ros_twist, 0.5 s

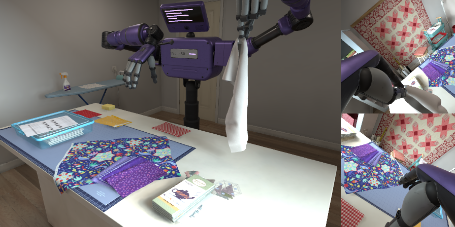R 661 63 307, 0 0 -100, 100 0 0, 168, tips 26 -18 216, 37 182 218, 7 183 219, -22 184 213, -49 181 180. L 690 699 596, 17 -4 -98, -97 17 -18, 0, tips 26 -68 218, 30 -91 220, 11 -79 110, -18 -75 98, -39 -73 89. Camera 1711 1101 591, -74 -59 -32, -62 79 -2

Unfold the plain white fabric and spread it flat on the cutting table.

right_twist: {linear: {x: 0.000, y: 0.000, z: 0.000}, angular: {x: 0.00, y: 0.00, z: 0.00}}
right_gripper: {position: 0.168}
right_thumb: {thumb_x: 0.000, thumb_y: 0.000, thumb_z: 0.000}
right_index: {index_x: 0.000, index_y: 0.000, index_z: 0.000}
right_middle: {middle_x: 0.000, middle_y: 0.000, middle_z: 0.000}
right_ring: {ring_x: 0.000, ring_y: 0.000, ring_z: 0.000}
right_little: {little_x: 0.000, little_y: 0.000, little_z: 0.000}
left_twist: {linear: {x: -0.004, y: 0.002, z: 0.001}, angular: {x: 0.00, y: 0.00, z: 0.00}}
left_gripper: {position: 0.000}
left_thumb: {thumb_x: 0.000, thumb_y: 0.000, thumb_z: 0.000}
left_index: {index_x: 0.000, index_y: 0.000, index_z: 0.000}
left_middle: {middle_x: 0.000, middle_y: 0.000, middle_z: 0.000}
left_ring: {ring_x: 0.000, ring_y: 0.000, ring_z: 0.000}
left_little: {little_x: 0.000, little_y: 0.000, little_z: 0.000}
